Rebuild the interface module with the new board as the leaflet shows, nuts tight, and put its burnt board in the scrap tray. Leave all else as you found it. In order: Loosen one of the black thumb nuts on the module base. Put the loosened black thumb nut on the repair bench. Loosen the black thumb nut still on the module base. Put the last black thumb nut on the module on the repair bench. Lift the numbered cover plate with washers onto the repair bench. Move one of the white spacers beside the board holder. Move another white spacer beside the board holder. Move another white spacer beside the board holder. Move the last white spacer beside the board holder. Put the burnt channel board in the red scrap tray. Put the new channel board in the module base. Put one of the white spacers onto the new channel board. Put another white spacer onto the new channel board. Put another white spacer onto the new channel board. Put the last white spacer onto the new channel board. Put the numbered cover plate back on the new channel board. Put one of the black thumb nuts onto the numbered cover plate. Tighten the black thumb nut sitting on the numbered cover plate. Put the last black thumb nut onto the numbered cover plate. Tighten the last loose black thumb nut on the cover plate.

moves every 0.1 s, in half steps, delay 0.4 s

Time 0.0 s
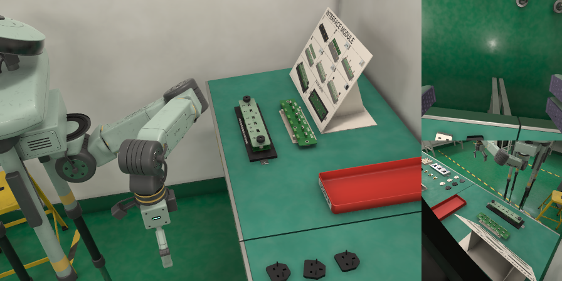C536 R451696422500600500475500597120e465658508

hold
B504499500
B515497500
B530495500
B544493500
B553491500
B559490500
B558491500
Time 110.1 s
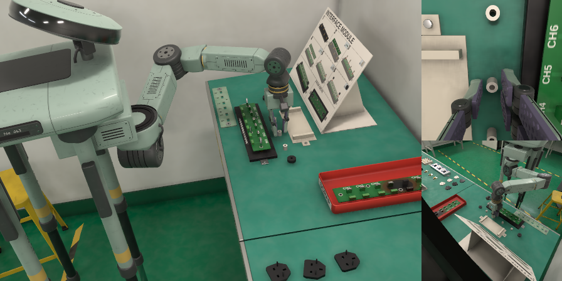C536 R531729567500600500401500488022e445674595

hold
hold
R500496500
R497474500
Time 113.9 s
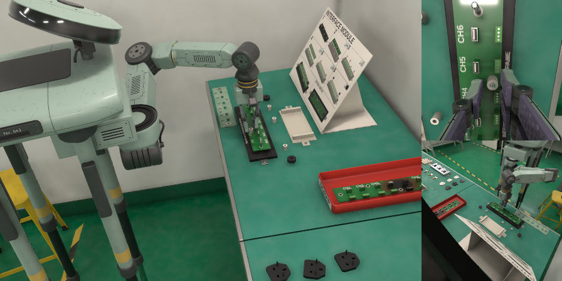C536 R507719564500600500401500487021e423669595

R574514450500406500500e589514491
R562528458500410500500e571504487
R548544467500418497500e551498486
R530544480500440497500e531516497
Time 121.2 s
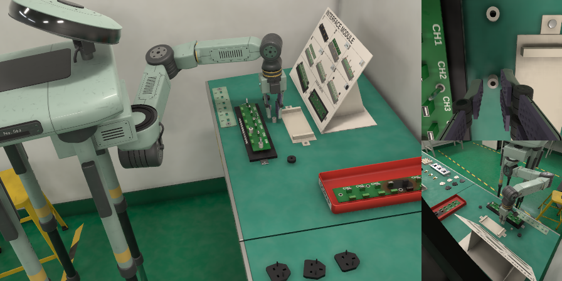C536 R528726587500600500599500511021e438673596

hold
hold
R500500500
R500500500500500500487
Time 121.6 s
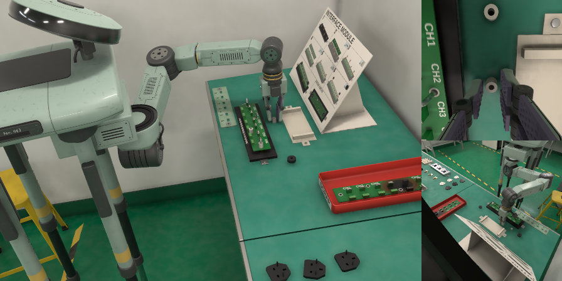C536 R529729587500600500599500511021e439674596

hold
hold
hold
hold
hold
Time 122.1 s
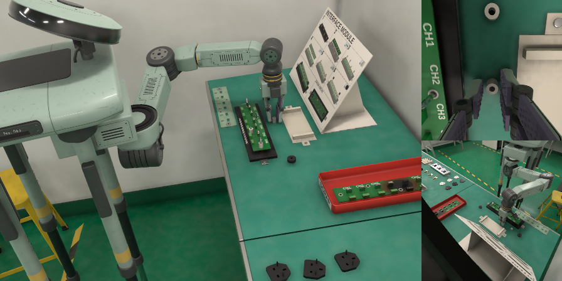C536 R528730587500600500599500511018e439675596

hold
hold
R500488500
R498468499
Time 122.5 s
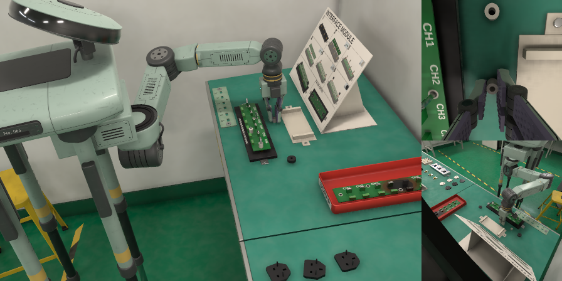C536 R528730587500600500599500511012e439675596

R490444499
R476426498
R457432495
R435460493
R435490493
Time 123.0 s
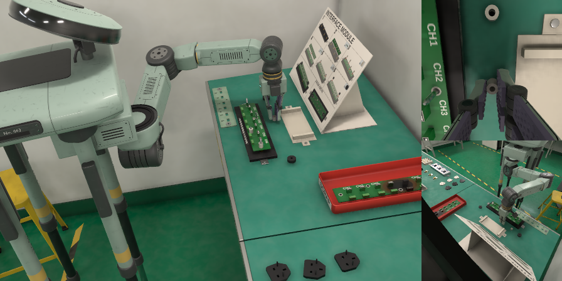C536 R528726587500600500599500511012e438673596

R454510495
R477516496
R491510498
hold
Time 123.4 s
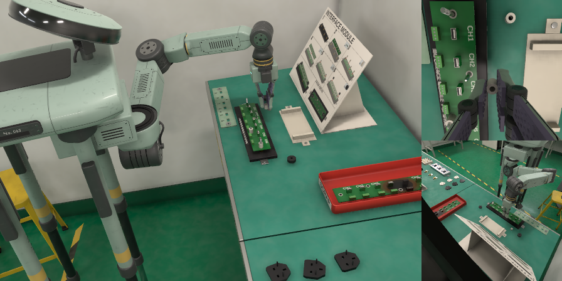C536 R519714586500600500599499511012e430667595

hold
hold
hold
R500504500
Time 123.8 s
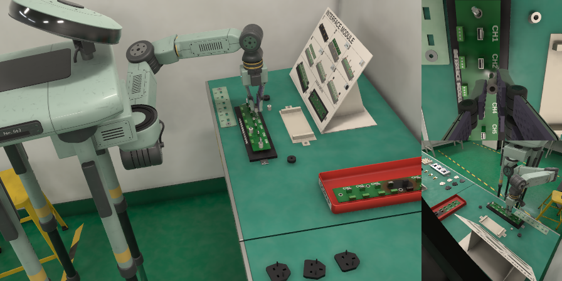C536 R513716585500600500599500511012e424668595

R500512500
R500522500
R500530500e500520506
R502534501
R500524500
hold
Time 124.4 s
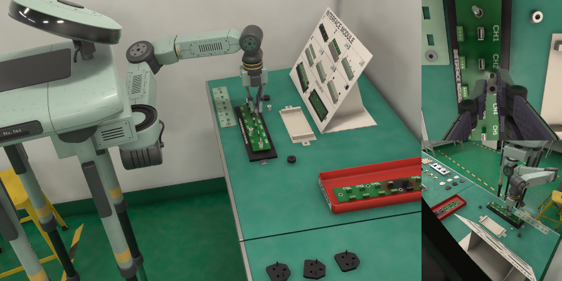C536 R513717585500600500599500511012e424668595

hold
R500502500500500500510
R500502500500500500508
hold
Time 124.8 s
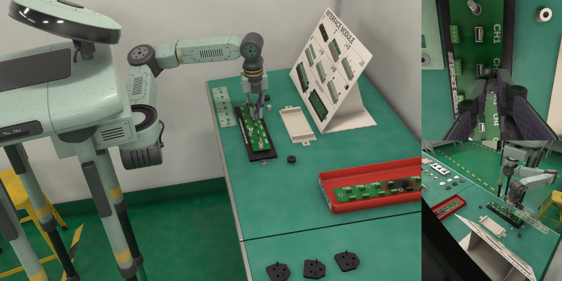C536 R513723585500600499599500511012e424672596

hold
R500496500
R500480500
R502462504500498500500
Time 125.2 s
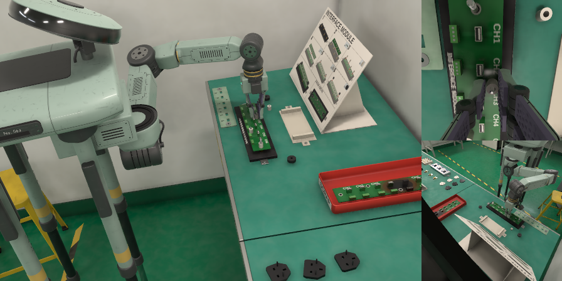C536 R513723585500600500599500511018e424672596

R512462520500494500500
R526474540500488500503
R541490569500482500500
R552504588502478501500
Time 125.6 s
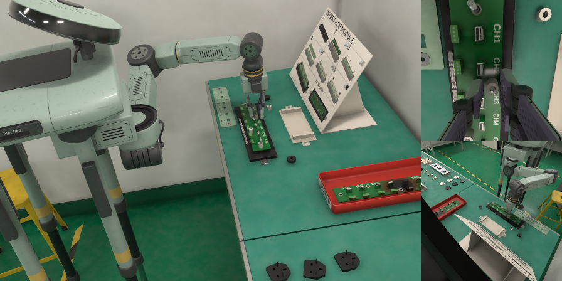C536 R513721585500600500599500511020e424671596

R548528580502476501500
R538546561501478498500
R522548536503486497500
R507538514501492498500
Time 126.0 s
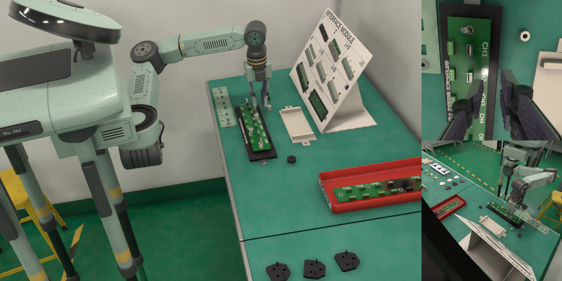C536 R518715594500600499598500520023e429668595

R500522503
R500508500
hold
hold
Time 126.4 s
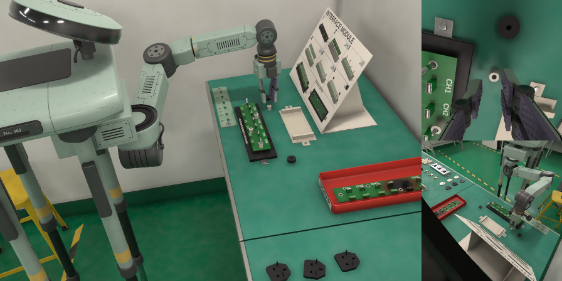C536 R526723607500600499594501534023e437672596

R500510500
R500518500
R500520500
R500516500
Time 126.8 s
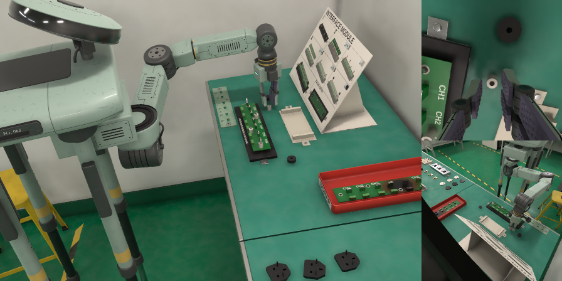C536 R526726607500600500594500535023e437673596

hold
hold
R500500500500500500485
hold
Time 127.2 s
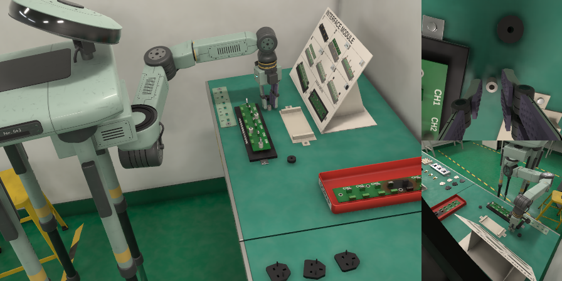C536 R526729607500600500594500535023e436675596

hold
hold
hold
hold
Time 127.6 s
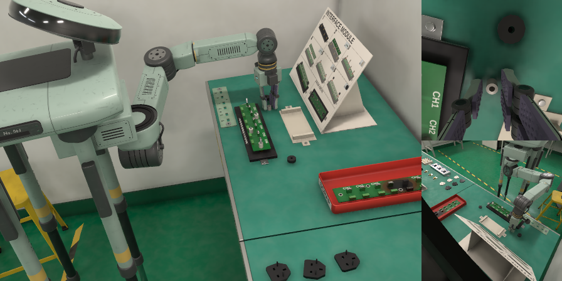C536 R526730607500600500594500535020e436675597

hold
R500500500500500500490
R500496500
R497474500
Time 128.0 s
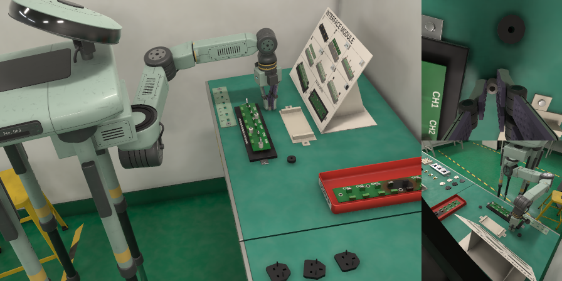C536 R526730607500600500594500535011e436675597

R494448500
R477422499
R459414497e467464493
R431438495e439476495
R414474493e419490497
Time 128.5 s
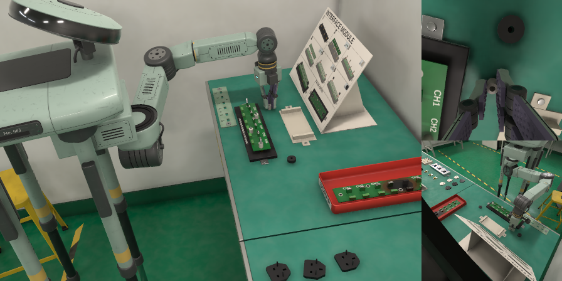C536 R526728607500600500594500535011e436674596

R429502495e429502498
R456514497e456508500
R481514497
hold
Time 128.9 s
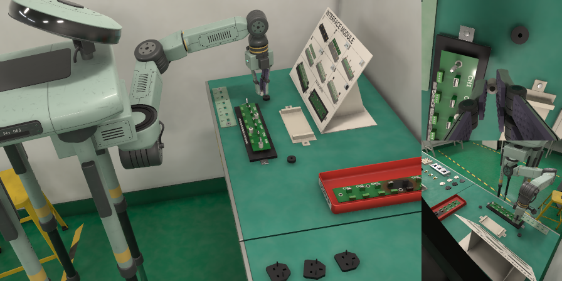C536 R517712607501600500594499535011e428667595

hold
hold
R500502500
R500504500
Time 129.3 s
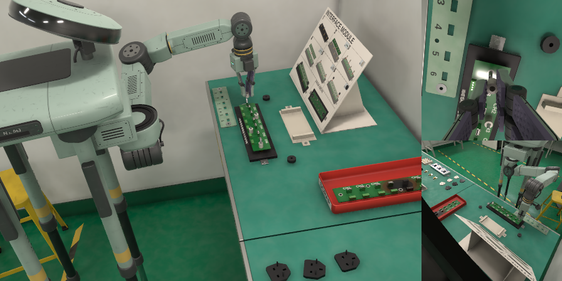C536 R506713606500600500594500535011e418668595

R500508500
R500514500
R500526500
R500542500
R500554500
